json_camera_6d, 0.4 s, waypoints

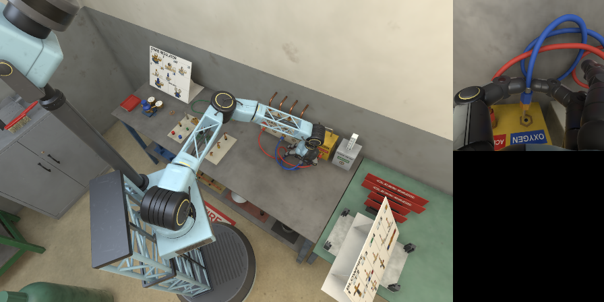R 431 51 1449, 3 45 89, -81 -51 29, 4, tips 0 -15 156, 30 95 176, 0 12 159, -30 105 172. Base. Camera 1344, -15 -53 -84
{"arm": {"position": [0.431, 0.051, 1.449], "rotation": [-0.590, 0.728, -0.349, -0.807, -0.513, 0.293], "gripper": 0.004, "thumb": [0.000, -0.015, 0.156], "index": [0.030, 0.095, 0.176], "middle": [0.000, 0.012, 0.159], "ring": [-0.030, 0.105, 0.172]}, "base": [0.000, 0.000, 0.000]}

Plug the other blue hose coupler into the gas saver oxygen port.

{"arm": {"position": [0.433, 0.050, 1.452], "rotation": [-0.535, 0.747, -0.393, -0.844, -0.461, 0.273], "gripper": 0.000, "thumb": [0.000, 0.003, 0.144], "index": [0.030, 0.096, 0.175], "middle": [0.000, -0.019, 0.136], "ring": [-0.030, 0.108, 0.170]}, "base": [0.000, 0.000, 0.000]}
